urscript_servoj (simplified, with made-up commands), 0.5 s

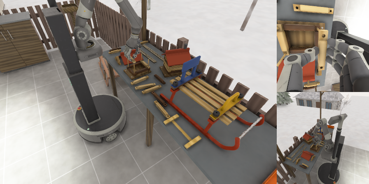R joints 22 20 -5 128 -19 51 144, 368 -182 187, -22 1 -98, -98 0 22, 18, tips 0 -22 175, 30 20 177, 0 19 177, -30 19 178. Torso joints 791. Base. Camera -172 -1186 867, 37 62 -69, 85 -53 -2
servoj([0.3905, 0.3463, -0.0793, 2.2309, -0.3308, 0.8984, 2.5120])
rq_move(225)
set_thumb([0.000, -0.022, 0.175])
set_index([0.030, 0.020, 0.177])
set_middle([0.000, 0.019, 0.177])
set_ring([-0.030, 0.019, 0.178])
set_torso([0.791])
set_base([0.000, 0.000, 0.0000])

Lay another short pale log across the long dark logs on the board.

servoj([0.3914, 0.5012, -0.0784, 2.2354, -0.2765, 0.7101, 2.5758])
rq_move(249)
set_thumb([0.000, 0.004, 0.164])
set_index([0.030, 0.006, 0.173])
set_middle([0.000, 0.006, 0.172])
set_ring([-0.030, 0.006, 0.173])
